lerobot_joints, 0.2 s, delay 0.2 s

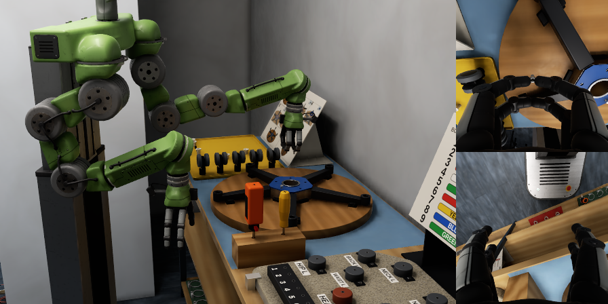R joints -5 -67 71 110 118 150 34, 266 -181 59, 0 0 -100, 0 100 0, 126, tips 18 -74 147, 18 74 147, -18 74 147, -18 -74 147. L joints 21 17 75 13 55 -143 142, 545 377 129, -8 -2 -100, 29 -96 0, 4, tips 19 11 131, 18 -10 131, -18 -7 129, -18 5 129. Torso joints 667. Base. Camera 629 -1594 782, -15 94 -32, 99 15 -1
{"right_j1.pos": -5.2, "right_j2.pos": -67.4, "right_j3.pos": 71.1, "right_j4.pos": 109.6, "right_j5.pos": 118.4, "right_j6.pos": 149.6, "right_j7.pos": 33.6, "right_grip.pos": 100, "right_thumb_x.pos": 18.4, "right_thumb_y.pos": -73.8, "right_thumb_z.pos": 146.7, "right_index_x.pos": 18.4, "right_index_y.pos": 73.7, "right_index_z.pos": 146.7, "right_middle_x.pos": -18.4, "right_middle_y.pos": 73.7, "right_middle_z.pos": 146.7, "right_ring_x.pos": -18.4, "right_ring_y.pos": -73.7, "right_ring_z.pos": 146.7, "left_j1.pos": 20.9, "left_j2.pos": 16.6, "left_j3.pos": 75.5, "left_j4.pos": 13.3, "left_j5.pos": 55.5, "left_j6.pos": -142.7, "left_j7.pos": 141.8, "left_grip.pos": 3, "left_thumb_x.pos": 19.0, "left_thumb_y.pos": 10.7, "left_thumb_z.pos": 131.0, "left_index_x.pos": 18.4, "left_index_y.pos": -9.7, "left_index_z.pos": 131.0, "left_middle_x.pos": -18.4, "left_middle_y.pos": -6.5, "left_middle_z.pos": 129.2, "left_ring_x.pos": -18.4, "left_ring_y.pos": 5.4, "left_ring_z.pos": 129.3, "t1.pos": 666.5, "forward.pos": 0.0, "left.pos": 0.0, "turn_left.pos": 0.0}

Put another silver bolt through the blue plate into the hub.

{"right_j1.pos": -5.1, "right_j2.pos": -67.3, "right_j3.pos": 70.9, "right_j4.pos": 109.7, "right_j5.pos": 118.5, "right_j6.pos": 149.5, "right_j7.pos": 33.6, "right_grip.pos": 100, "right_thumb_x.pos": 18.4, "right_thumb_y.pos": -73.8, "right_thumb_z.pos": 146.7, "right_index_x.pos": 18.4, "right_index_y.pos": 73.6, "right_index_z.pos": 146.7, "right_middle_x.pos": -18.4, "right_middle_y.pos": 73.6, "right_middle_z.pos": 146.7, "right_ring_x.pos": -18.4, "right_ring_y.pos": -73.6, "right_ring_z.pos": 146.7, "left_j1.pos": 7.2, "left_j2.pos": 16.5, "left_j3.pos": 75.2, "left_j4.pos": 12.7, "left_j5.pos": 54.8, "left_j6.pos": -140.8, "left_j7.pos": 147.2, "left_grip.pos": 0, "left_thumb_x.pos": 18.9, "left_thumb_y.pos": 4.9, "left_thumb_z.pos": 127.6, "left_index_x.pos": 18.4, "left_index_y.pos": -1.8, "left_index_z.pos": 126.7, "left_middle_x.pos": -18.4, "left_middle_y.pos": -1.8, "left_middle_z.pos": 127.1, "left_ring_x.pos": -18.4, "left_ring_y.pos": -0.1, "left_ring_z.pos": 126.2, "t1.pos": 666.8, "forward.pos": 0.1, "left.pos": -0.1, "turn_left.pos": 0.0}
